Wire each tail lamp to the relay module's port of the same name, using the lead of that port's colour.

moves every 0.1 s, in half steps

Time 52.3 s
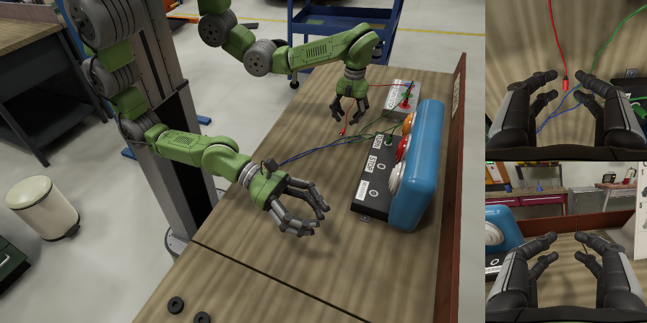C544 R523626335578522442440501420026t519479647i518521646m482522646r482479647e410619416 L569649449500600500584500446026t519521647i518479646m482479646r482521646e501605480

hold
hold
L499500502
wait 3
L499516502
L499532502
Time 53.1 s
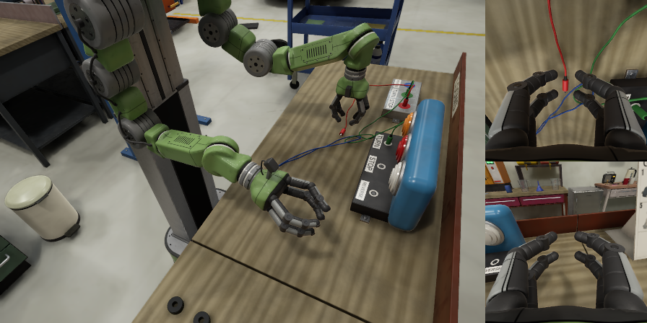C544 R523626335578522442440501420026t519479647i518521646m482522646r482479647e410619416 L569650450500600500584500446026t519521647i518479646m482479646r482521646e501605480

L499536502500502500500
L500532500
L498526499
R498498499 L498520501
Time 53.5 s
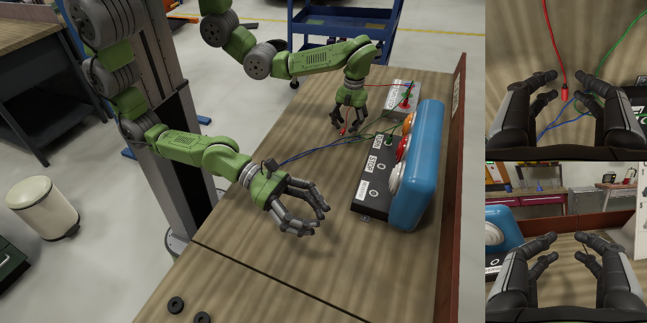C544 R523626335578522442440501420026t519479647i518521646m482522646r482479647e410619416 L570658450500600500584500445026t519521647i518479646m482479646r482521646e500608480

L498514501
L498508501
hold
hold
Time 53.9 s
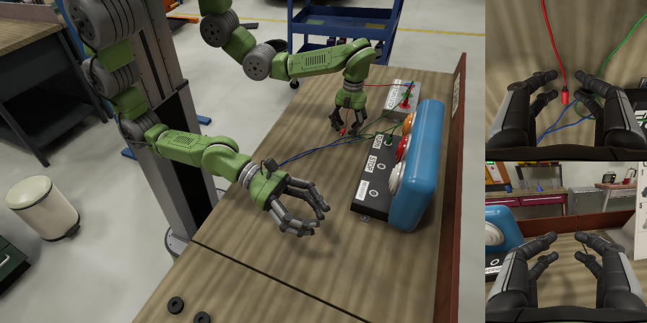C544 R523626335578522442440501420026t519479647i518521646m482522646r482479647e411619416 L570659450500600500584500445025t519521647i518479646m482479646r482521646e500608481

L498508501t500497500i500502500m500502500r500498500
L498510501t500495500i500508500m500508500r500492500
Li500510500m500511500r500490500
Lt500495500i500504500m500506500r500496500
Lt500495500i500505500m500505500r500495500
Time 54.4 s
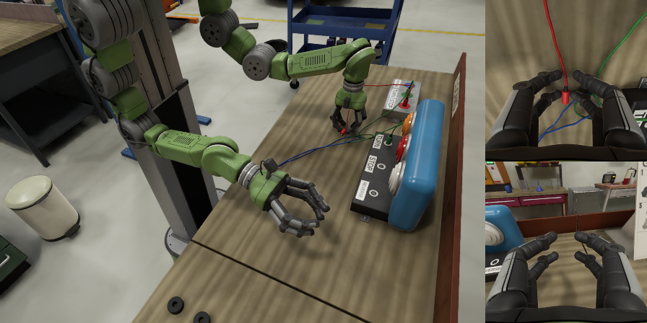C544 R522626335578522442440501420026t519479647i518521646m482522646r482479647e411619416 L570659449500600500584500445014t519517647i518487646m482486646r482514646e500609481

Lt500495500m500499500r500500501
L495510503t500499500i500501500m500501500r500499500
Lt500487494i500517492m500519492r500482492
Lt500477488i500530482m500533482r500468482
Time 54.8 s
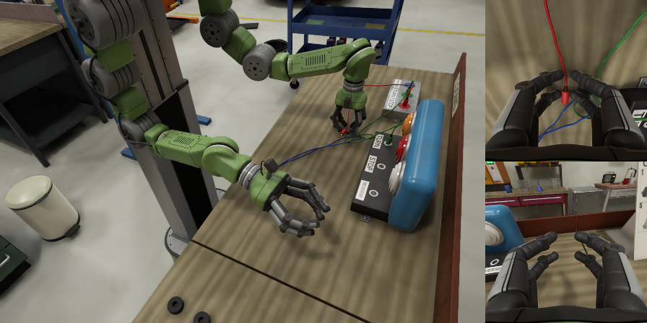C544 R523626335578522442440501420026t519479647i518521646m482522646r482479647e411619416 L570659449501600500584499445005t519512646i518491645m482487646r482512646e500609481

Lt500476486i500533479m500537478r500464478
Lt500483491i500525485m500530483r500469483
Lt500486493i500520488m500528485r500472485
Lt500487493i500519489m500527486r500473486
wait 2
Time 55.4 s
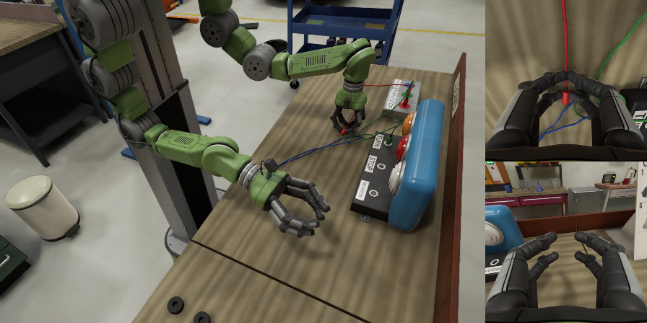C544 R523626335578522442440501420026t519479647i518521646m482522646r482479647e411619416 L570660449500600499584500445000t519507644i518496643m482488645r482511645e500609481

R496498505502498509500 L495476496504502493500t500484492i500523486m500531483r500469483
R490494512503498518500 L494444486507506483500t500477485i500533476m500540472r500459472
R483490518506496524500 L495418467511514468500t500475484i500534474m500542470r500458470
R475490522506494531500 L492416454518518459500
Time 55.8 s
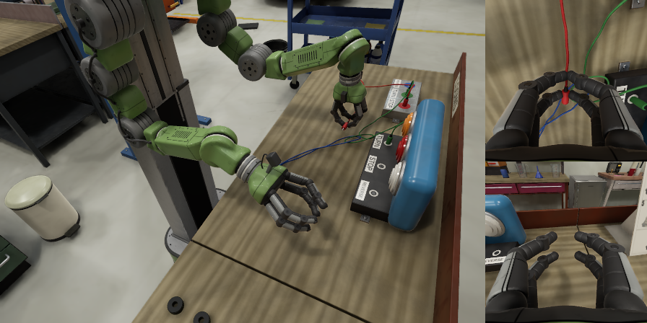C544 R521626338576535445442495418026t519479647i518521646m482522646r482479647e410618416 L570648445517598505579490439000t519507644i518496643m482489645r482511645e496608480

R470490525507490533500 L492426446522520456500r500458470
R472490527507490533500 L493442442522522458500m500542470
R473492530507490535500 L496454441522524458500
R471494531507488535500 L497464443522522458500
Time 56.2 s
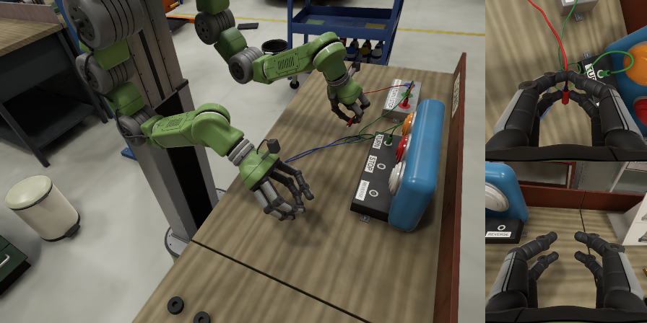C544 R514625344568555452451486414026t519479647i518521646m482522646r482479647e411616415 L569635433548587515563478425000t519507644i518497643m482489645r482511645e489608476

R468494533507486535500 L499470444522522456500
R466494534507486535500 L499476444522524456500
R465494536504486537500 L499480444522524456500
R465494536504484537500 L499486444522524456500
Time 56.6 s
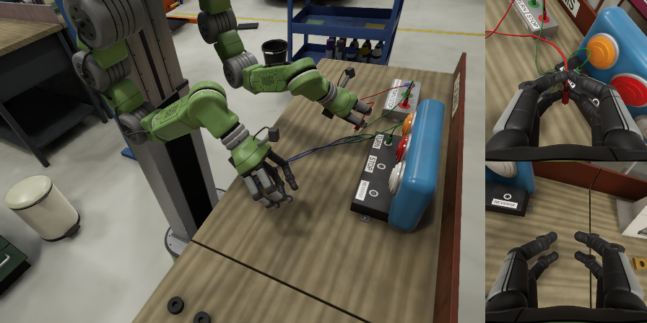C544 R507624352556573461465478409026t519479647i518521646m482522646r482479647e413613413 L570630420575564517541475412000t520508645i518497642m482489645r482511645e484610473

R462496539504482538500 L501492444522524458500t499474483
R461496543503480540500 L503494445522524458500
R455498550501478542500e510482488 L505500445522526458500
R452500553499474541500e504482493 L507506446522526458500
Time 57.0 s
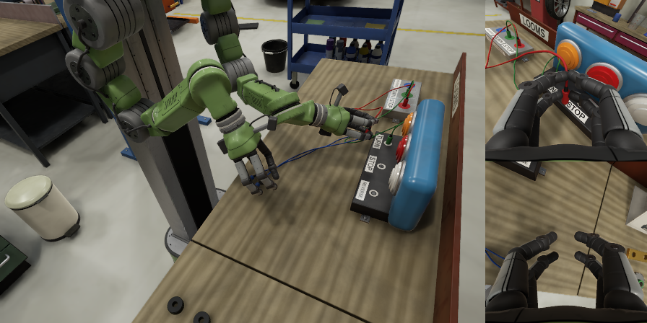C544 R498624361538587469487472405026t519479647i518521646m482522646r482479647e415609411 L571628408593535510517482403000t520508645i518497642m482489645r482511645e481613471

R446502560499468539500 L513512447521528460500
R441502563502464538500 L516518448521528462500
R436506565505458533500 L520530458519526468500
R436508565510454525500 L522536467517522476500
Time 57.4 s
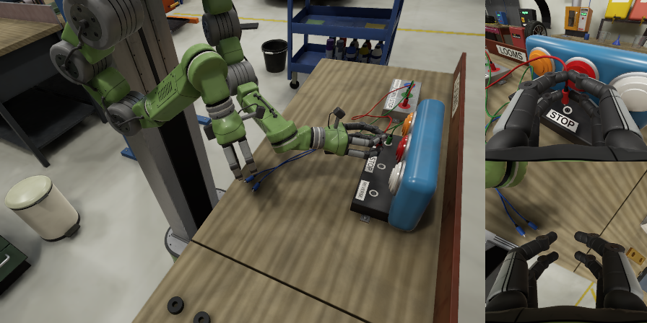C544 R485625375522595479521474406026t519479647i518521646m482522646r482479647e410604412 L575633396599510495496495400000t520508645i518497642m482489645r482511645e481616469

R434512565511452522500 L522536481513516485500
R436518565509452519500e446482516 L519528493506508493500e507500498
R436526565509450519500e445490512 L512516501e505496497
R441534563509452519500
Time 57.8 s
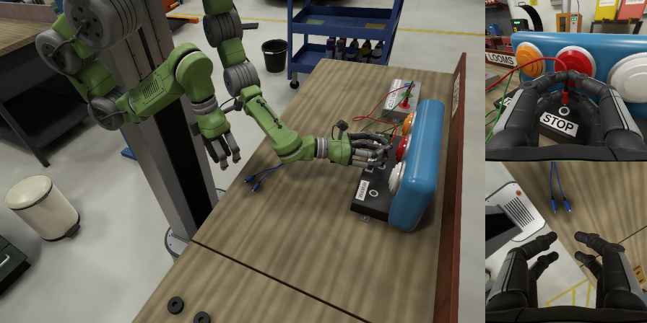C544 R471629388514599491556484418026t519479647i518521646m482522646r482479647e398600416 L579637394599505490490500400000t520508645i518497642m482489645r482511645e483616467

R453538549511464522500 L499498504500500500500
R468538533513476522500
R484528519510488517500
R493518509505496512500
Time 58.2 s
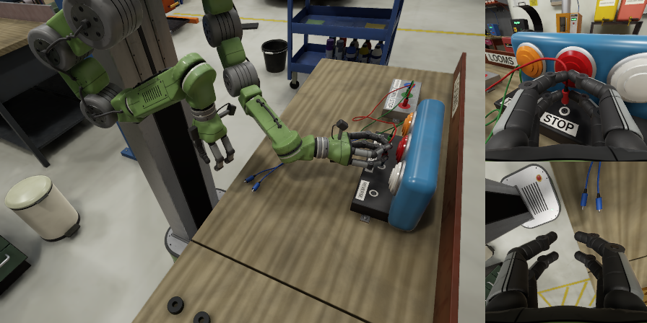C544 R465636394502600499569498427026t519479647i518521646m482522646r482479647e394598416 L578637394599505490490500400000t520508645i518497642m482489645r482511645e483616468

R499508504502498507500
hold
hold
hold
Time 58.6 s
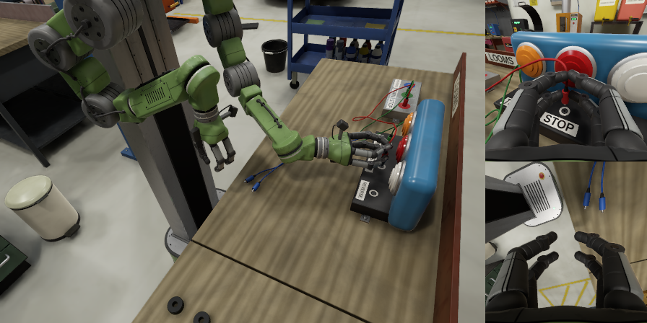C544 R465636394500600500569500428026t519479647i518521646m482522646r482479647e395597415 L578637394599505490490500400000t520508645i518497642m482489645r482511645e483616468

hold
hold
R499500504
hold
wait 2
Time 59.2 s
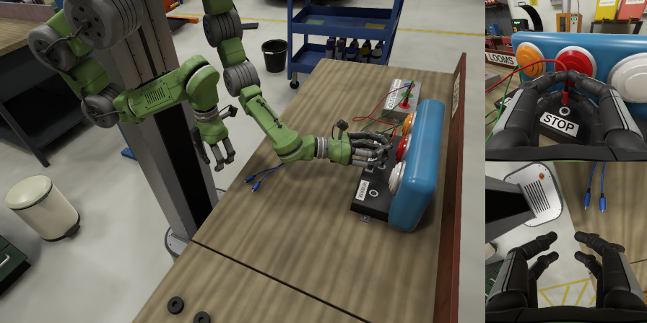C544 R465636394500600500569500428026t519479647i518521646m482522646r482479647e395598415 L578637394599505490490500400000t520508645i518497642m482489645r482511645e483616468

L501504502497500503500
L503510505492500506500
L501512504
L499514504
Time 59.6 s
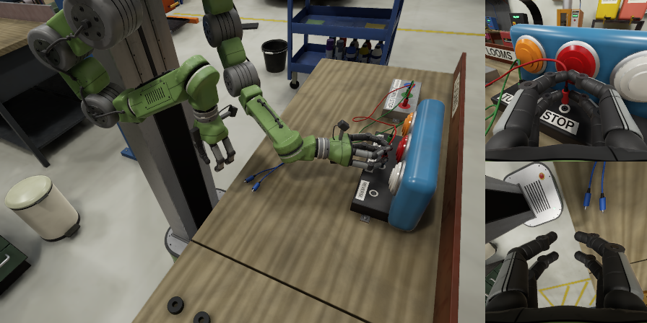C544 R465636395500600500569500428026t519479647i518521646m482522646r482479647e395598415 L579640395599508490490496401000t520508645i518497642m482489645r482511645e483616468

L499510502
L500508500
L500506500
L499508502499500502500
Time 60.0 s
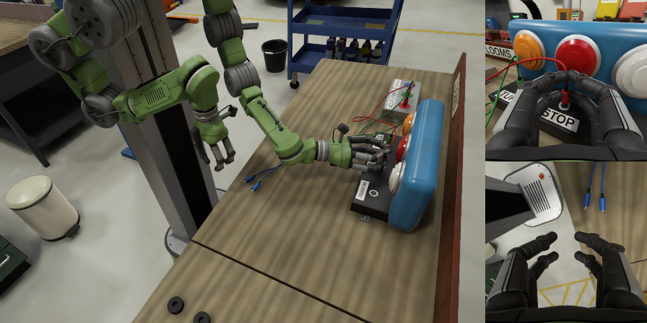C544 R465636394500600500569500428026t519479647i518521646m482522646r482479647e395598415 L579642394599508490490496401000t520508645i518497642m482489645r482511645e484616467

L497512503
L497514503
L497520503
L499526504
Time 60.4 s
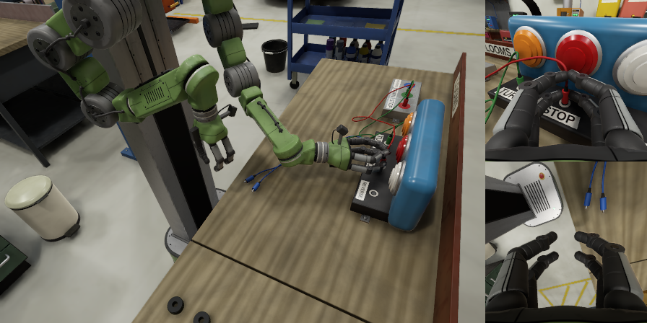C544 R465636395500600500569500428026t519479647i518521646m482522646r482479647e395597415 L579643395599507490490496401000t520508645i518497642m482489645r482511645e484616467

L499528502
L499530502
L499532504501500504500
L499538504
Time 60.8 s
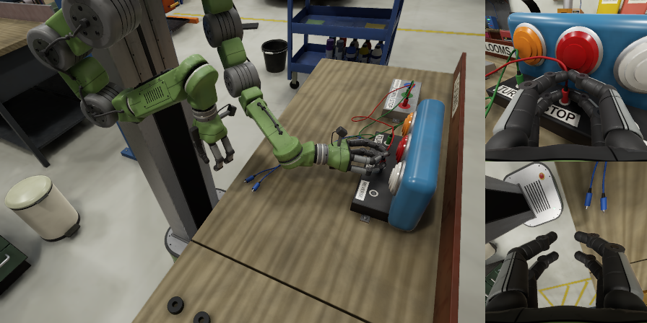C544 R465636395500600500569500428026t519479647i518521646m482522646r482479647e395597415 L579645395599507490491495401000t520508645i518497642m482488645r482510645e484615465

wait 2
Lm500543470
L499538504
R507500498 L499536504t498476484i500531478m500541473r500461473
L501528504t498481489i500524485m500534481r500468481
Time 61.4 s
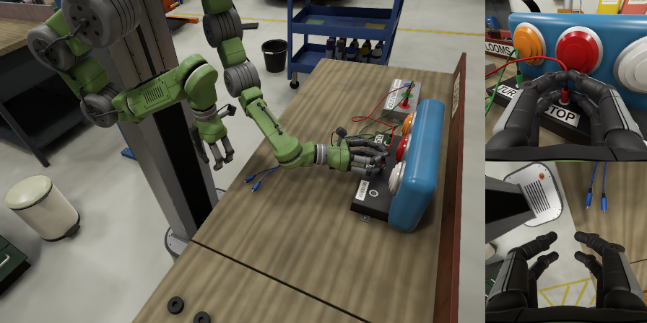C544 R465636395500600500569500428026t519479647i518521646m482522646r482479647e395598415 L579645395599507490491495401000t520508645i518497642m482488646r482510645e485615465

L501518504t499485492i500519490m500528485r500473486
L499508502502500499500t499488494i500515493m500525489r500477489
L500500500502500494500t498489495i500512494m500522490r500479490
L500496500t498491496i500510496m500519492r500482492
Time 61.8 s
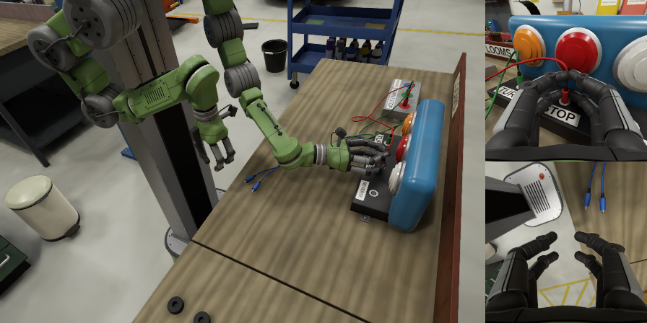C544 R465636395500600500569500428026t519479647i518521646m482522646r482479647e395598415 L578644395599505490490496401000t520510646i518497643m482488646r482511646e484616466

L500494500499500498500t498492496i500507497m500517493r500484493
L500492500t498493497i500505499m500515495r500486495
Lt499494497i500503499m500513495r500488495
Lt499495498i500502500m500511496r500489496
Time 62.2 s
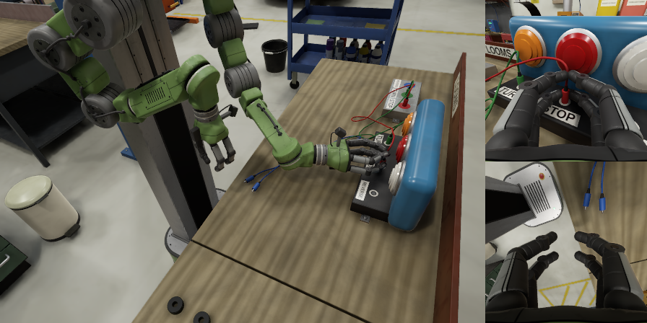C544 R466636395500600500569500428026t519479647i518521646m482522646r482479647e395597415 L578644395599505490491496401000t519509645i518496644m482487647r482512647e484616466

L502494501t500497499i500501500m500510497r500491497
Lt500499499i500500501m500509497r500492497
Lt500500501i500499501m500508498r500493498
Lt500503502i500493502m500502500r500499500
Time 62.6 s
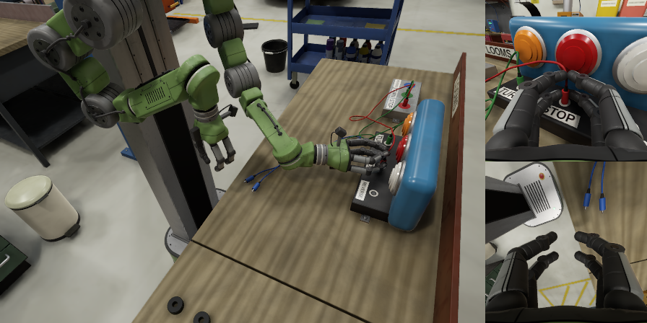C544 R466636395500600500569500428026t519479647i518521646m482522646r482479647e395597415 L578644395599505490491496401000t519509646i518494645m482487647r482512647e484616466

Lt500503501i500493502
Li500493502m500503499
hold
Li500499500m500504498r500498499
Li500501500m500505499
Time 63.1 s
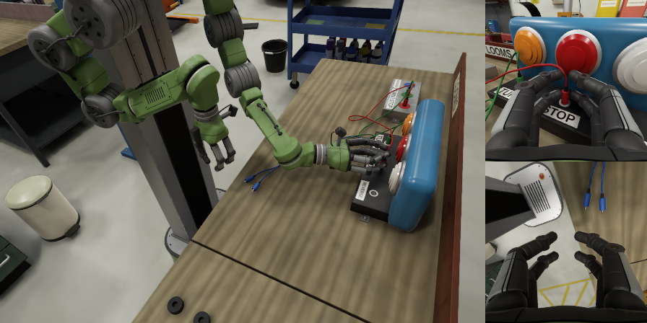C544 R466636395500600500569500428026t519479647i518521646m482522646r482479647e395597415 L579644395599505490491496401008t519511646i518487647m482486647r482513647e484616466

R499498498498500499500 Lt500503501i500498500m500501499r500501499
R499492475488500499500 L499498502t500509501i500492500m500495499r500508499
R500484446477500500500 L499500502t500509500m500493498r500510499
R502478418466500501500e527530499 L499504502m500492499r500508500e500498500
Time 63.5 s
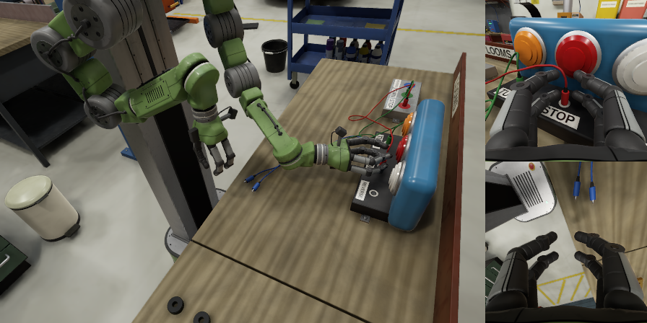C544 R466634386500599489569492428026t519479647i518521646m482522646r482479647e397599415 L579644395599504490490496401023t519520647i518481647m482482646r482520646e484616466

R504476397458500503500 L497504503m500495500r500503500e499500502
R504478387456498511500e546536492 L484498504m500498501e492504508
R503480385458498515500e550522491 L468494504e484506514
R503484385466498519500e560518487 L449486505498500499500e478506521
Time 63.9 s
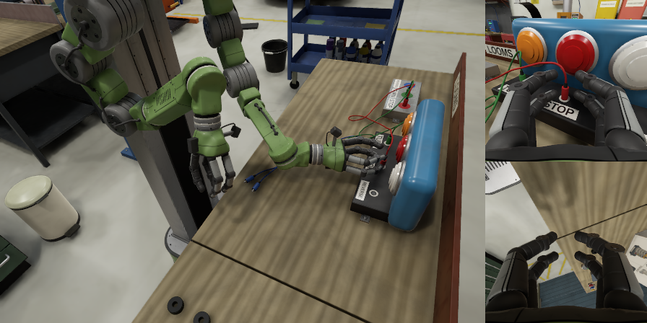C544 R466630361492592461571478434026t519479647i518521646m482522646r482479647e406606414 L574643395599504490490496401025t519521646i518479647m482479646r482521646e482616467

R503488385476498518500e567514481 L432478506496498501500e472508525
R504492389497498510500 L412470505489494509500e468504526
R502496397515498498500 L395464504483488518500e467500520
R500500409528500487500 L392466501478484527500e473498507
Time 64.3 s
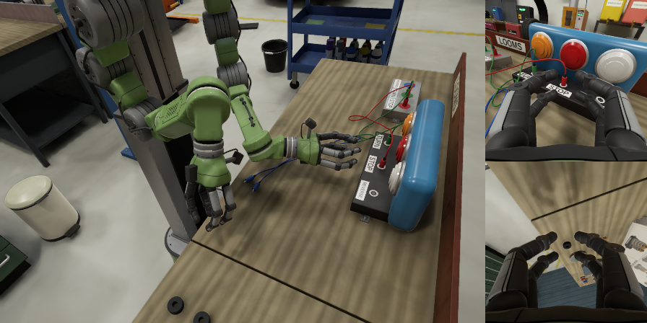C544 R467629338488592464573483434026t519479647i518521646m482522646r482479647e422607408 L555637396599513494496486401025t519521646i518479647m482479646r482521646e476617473

R497506420534502482500 L396472500476482535500e480492497
R497512435534504482500e534456443 L405478499476482541500e490494493
R498516448533504484500 L414484497478482544500
R500520463528504489500 L422490497478482544500
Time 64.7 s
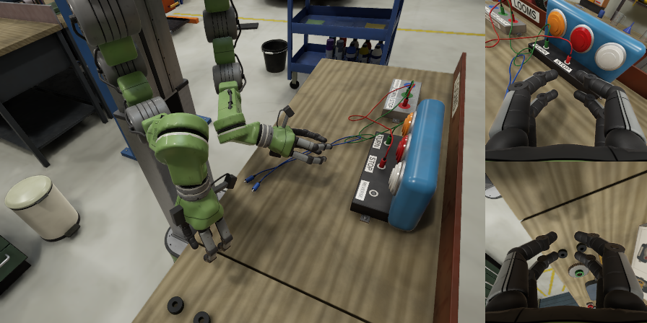C544 R466632325499599489570493429026t519479647i518521646m482522646r482479647e430599396 L535634396591541502514471405025t519521646i518479647m482479646r482521646e472616472

R499520475522502494500 L428492497478482544500
R499518489515502498500 L432494498477482546500
R499514498510500501500 L435496496479482546500
R499508502 L438498497479484544500
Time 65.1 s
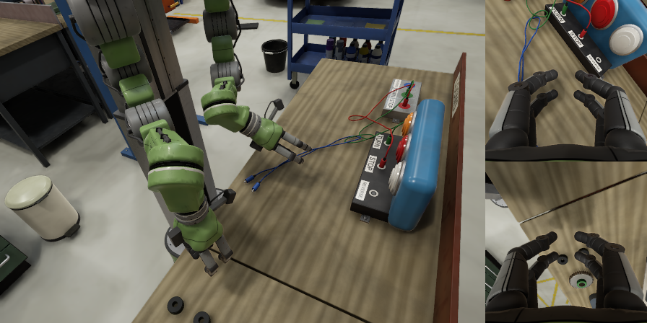C544 R466636323500600500569500428026t519479647i518521646m482522646r482479647e433596389 L520634395573568503536465413025t519521646i518479647m482479646r482521646e471613468

L440502498481484547500
L445504497481482547500
L447508498483480547500
L449512496485480546500
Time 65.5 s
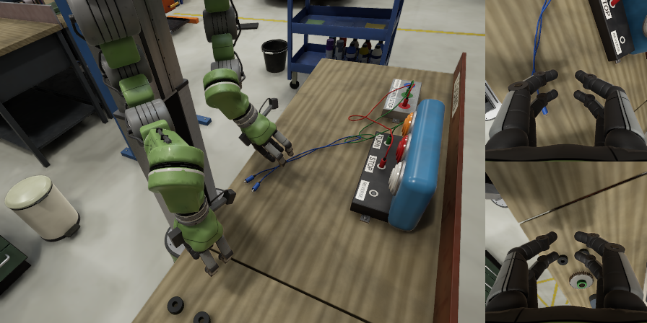C544 R466637323500600500569500428026t519479647i518521646m482522646r482479647e433597389 L508636394547588500557470424025t519521646i518479647m482479646r482521646e472610465

L451516497487482546500
L453522497489482547500
Re500490500 L457528496491480547500
L466534497496482543500
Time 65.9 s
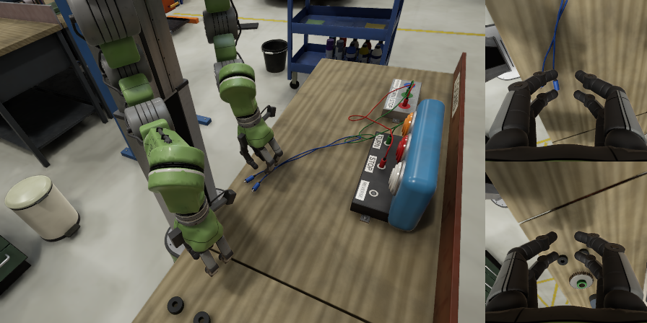C544 R466637323500600500569500428026t519479647i518521646m482522646r482479647e433596389 L498642393515599498575488435025t519521646i518479647m482479646r482521646e475610464

L475538499499488533500
L485534500500492523500
L493526502501496513500
L499514504502498507500
